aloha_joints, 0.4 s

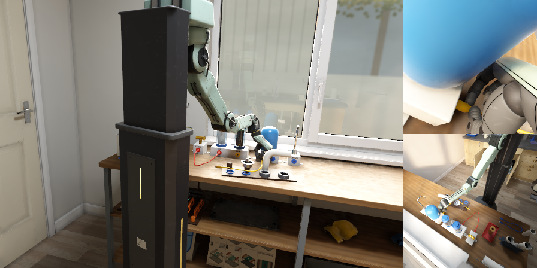R joints 0 40 49 -29 -85 80, 742 -87 22, -4 13 -99, 18 -97 -14, 0, tips 15 51 128, 27 67 133, 8 52 81, -14 50 72. Torso joints 656. Base. Camera -766 -610 542, 82 53 -23, 55 -83 4
[0.001, 0.702, 0.862, -0.502, -1.491, 1.402, 0.00, 0.015, 0.051, 0.128, 0.027, 0.067, 0.133, 0.008, 0.052, 0.081, -0.014, 0.050, 0.072, 0.656, 0.000, 0.000, 0.000]

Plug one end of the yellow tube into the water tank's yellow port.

[-0.004, 0.732, 0.808, -0.502, -1.463, 1.414, 0.00, 0.025, 0.068, 0.118, 0.028, 0.048, 0.119, 0.008, 0.053, 0.080, -0.014, 0.051, 0.071, 0.656, 0.000, 0.000, 0.000]
